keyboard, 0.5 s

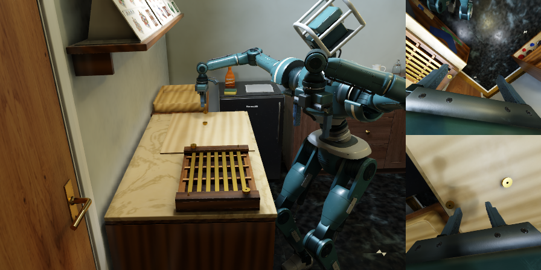R -23 607 1892, 0 100 0, -18 0 -98, 54. L 319 408 978, 1 100 0, 48 0 -88, 110. Base. Camera 708, -2 39 92, 100 4 0

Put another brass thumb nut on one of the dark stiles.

R> d6 f24 w74 q11
